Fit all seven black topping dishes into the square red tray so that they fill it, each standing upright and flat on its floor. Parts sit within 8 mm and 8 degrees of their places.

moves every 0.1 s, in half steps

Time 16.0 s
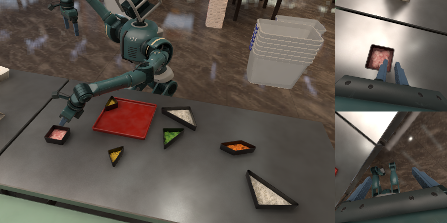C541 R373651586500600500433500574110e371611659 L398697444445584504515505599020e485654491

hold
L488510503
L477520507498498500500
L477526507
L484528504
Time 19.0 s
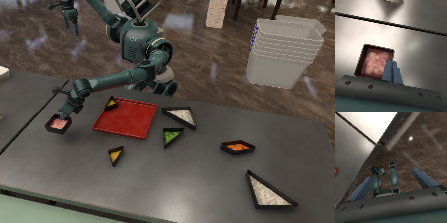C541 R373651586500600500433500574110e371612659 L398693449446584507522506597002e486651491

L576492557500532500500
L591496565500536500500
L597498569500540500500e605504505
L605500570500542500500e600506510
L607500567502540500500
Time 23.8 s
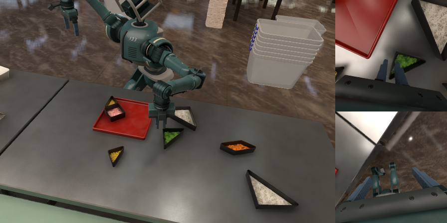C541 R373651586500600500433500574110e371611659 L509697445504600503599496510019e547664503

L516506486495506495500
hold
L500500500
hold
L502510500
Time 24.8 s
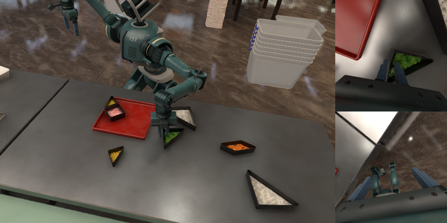C541 R373651586500600500433500574110e371611659 L511708443506600500599494508019e549666504

L500514500
hold
L500500500
L500500500500500500481
hold
hold
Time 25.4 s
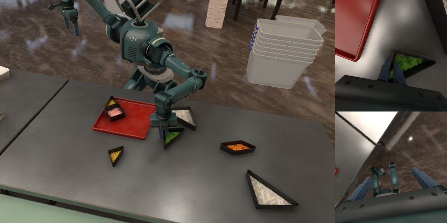C541 R373651586500600500433500574110e371611659 L511709443506600500600494508009e550666505

hold
L500498500
L500488500
L500474500500500500500
L500456500
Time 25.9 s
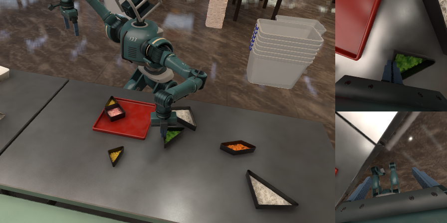C541 R373651586500600500433500574110e371611659 L511707443506600500599494508002e549666504

L500442500
L500448500
L498460500
L500478500
hold
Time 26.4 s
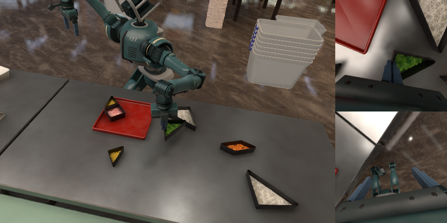C541 R373651586500600500433500574110e371611659 L511695443506600500599494508002e547664503

hold
hold
L478496503500488500500
L452492506500474500500
L424492507500460498500
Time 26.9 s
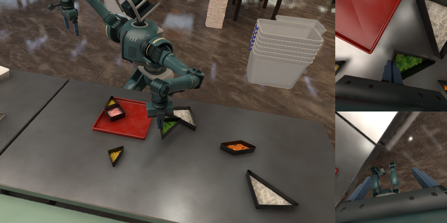C541 R373651586500600500433500574110e371611659 L504694444506600501598494521002e545663501

L406494510502450498500
L391496511502442500500
L387498512500440500500e438474471
L382500510500438500500
L382500510500438500500
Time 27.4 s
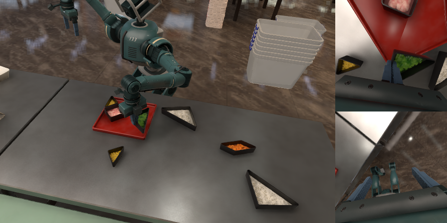C541 R373651586500600500433500574110e371612659 L474694447505600505572493569002e529657494

L378504511500436500500
L382504509500438500500
L384504508500440500500
L396506507500446500500
L418508504500458502500
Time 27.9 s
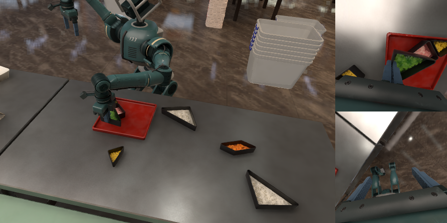C541 R373651586500600500433500574110e371612659 L444695450502600507527492596002e505654489

L446508503500470500500
L472504501500484500500
hold
hold
L502500500
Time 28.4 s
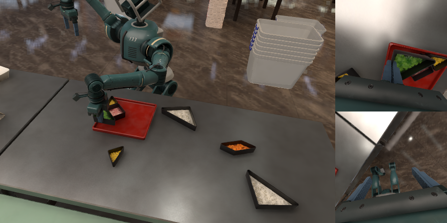C541 R373651586500600500433500574110e371612659 L439696450501600507517493598002e499654489

hold
L502506498
L502514498498500502500
L502530498
L500540500
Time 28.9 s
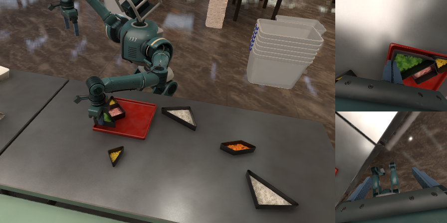C541 R373651586500600500433500574110e371612659 L439701450500600506517494598002e500656489

L500540500
L500532500
L500522500
L500514500
L500506500
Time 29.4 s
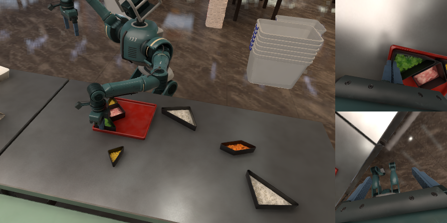C541 R373651586500600500433500574110e371612659 L439708450500600506517494598002e501659488

hold
hold
L500504500500498500517
hold
hold
hold
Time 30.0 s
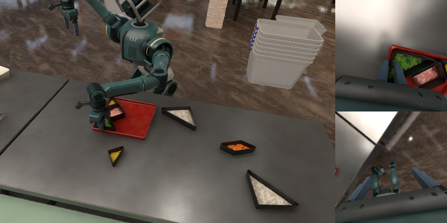C541 R373651586500600500433500574110e371612659 L439708450500600506516494598019e501659488

hold
hold
L502486500
L502458500
L507446491498496502500
L517458474495486505500e513480504
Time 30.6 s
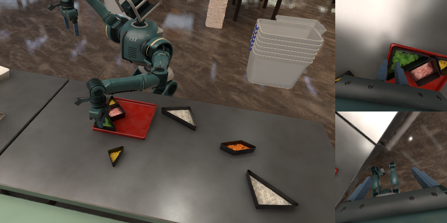C541 R373651586500600500433500574110e371612659 L440701449500600506515494599019e501656489

L538476447489470511500e532488502
L558482418484454520500
L573486402483442524500
L578492398483440528500
L569502409487448526500
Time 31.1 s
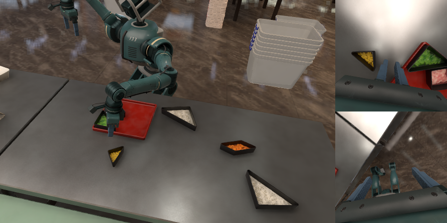C541 R373651586500600500433500574110e371611659 L455696428482598489473506596019e513656489

L550510433490464519500
L528510462496478513500
hold
L502502498
hold
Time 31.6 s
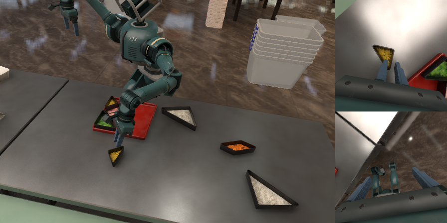C541 R373651586500600500433500574110e371611659 L462698418475595482455505589019e517658490

hold
hold
hold
L498500500
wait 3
L494508499
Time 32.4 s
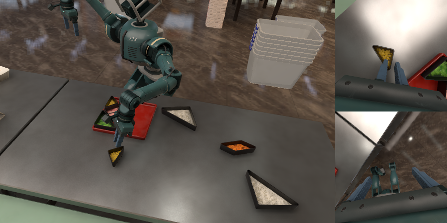C541 R373651586500600500433500574110e371611659 L462698418475595482455505589019e517658490

L487516496
L487522496
L492526497
L496532499
L498534500
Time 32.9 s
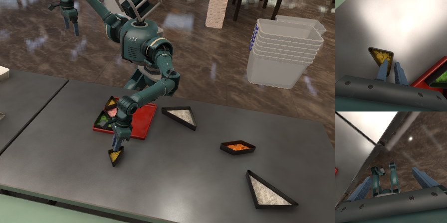C541 R373651586500600500433500574110e371611659 L460705417475595482455505589019e515660489

L500528500
L500516500
hold
L500502500
L500500500500500500481
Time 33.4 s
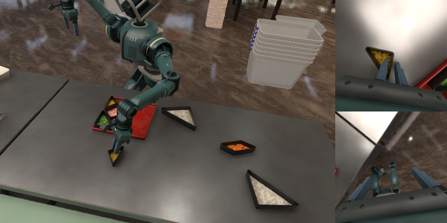C541 R373651586500600500433500574110e371611659 L460708417475595482455505589019e516662489

hold
hold
hold
L500500500
L500490500
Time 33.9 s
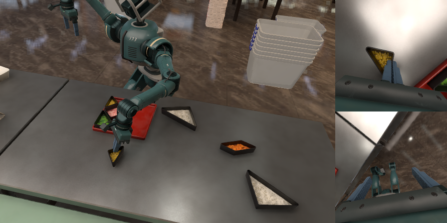C541 R373651586500600500433500574110e371611659 L460708417475595482455506589002e516662489

L500476500
L500456500
L500442500
L498446500
L500460500
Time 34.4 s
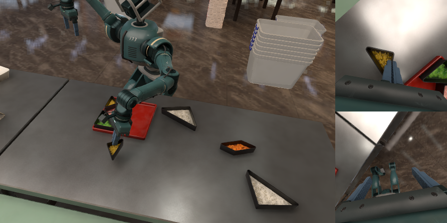C541 R373651586500600500433500574110e371611659 L460696417475595482455505589002e514658489

L500478500
hold
hold
hold
L498496518498516500500
L495492541498534500500
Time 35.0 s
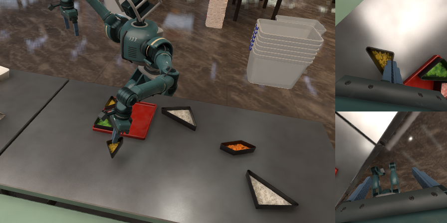C541 R373651586500600500433500574110e371611659 L459694419474595482459506591002e515657490

L496490565500552500500e546500512
L496494583500568500500
L502498595500576502500
L509500604500580502500
L515502607500582500500
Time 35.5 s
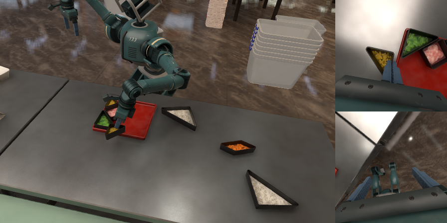C541 R373651586500600500433500574110e371612659 L459693441468595499519507598002e528659493

L521504606502584500500
L526506600502580500500
L529510589502572500500
L526510567502556500500
L522510546502540500500
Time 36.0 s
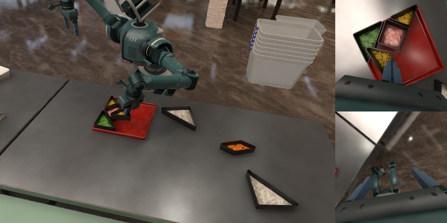C541 R373651586500600500433500574110e371612659 L466695465475595519575507565002e539663497

L511506525500522500500
hold
hold
hold
hold
L500506498
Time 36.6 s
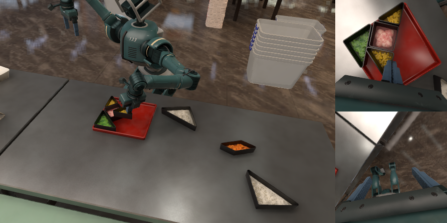C541 R373651586500600500433500574110e371612659 L468695468477595522581507558002e540663498

L500516498502500502500
L500530500
L500538500
L500538500
L502532500
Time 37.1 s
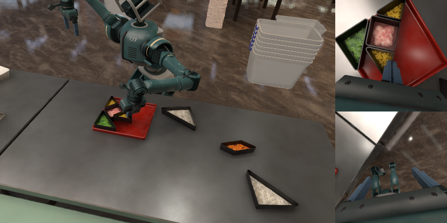C541 R373651586500600500433500574110e371612659 L467703468476595523581507558002e541665499

L500522500
L500514500
hold
L500502500
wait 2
L500502500500500500518
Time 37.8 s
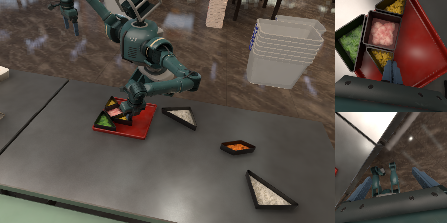C541 R373651586500600500433500574110e371612659 L468707468476595522581507558002e541665499

hold
hold
hold
L500500500
hold
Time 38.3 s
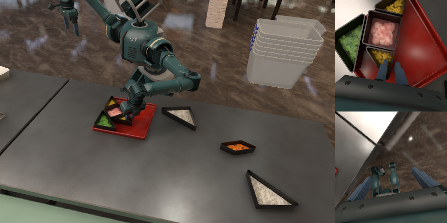C541 R373651586500600500433500574110e371612659 L468707468476595522581507558020e542665499

L500484500
L500456500
L500444500e492484497
L500452500
L500468500
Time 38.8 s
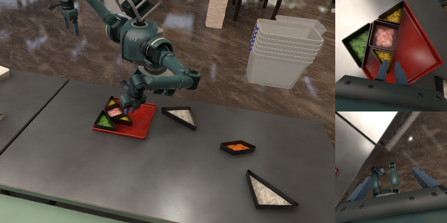C541 R373651586500600500433500574110e371611659 L468696468476595522581507558020e540663498

hold
L500498500
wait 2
B499501500
B496505500
B492510500
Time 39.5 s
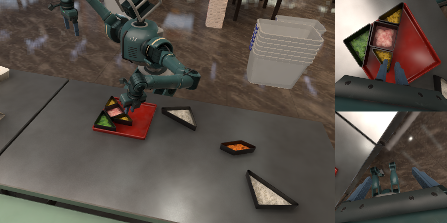C541 R374651586500600500433500574110e372611659 L468695468476595522581507558020e541663498

B489515500
B485519500
B482523500
B479527500
B477531500
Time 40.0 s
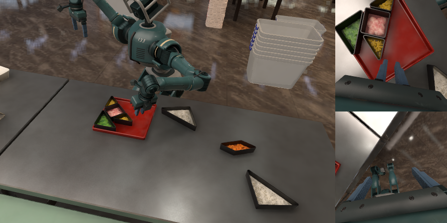C541 R387651583500600500433500574110e385611656 L482695465476595522581507558020e554663496

B474534500
B473535500
B472536500
B471538500
B471537500
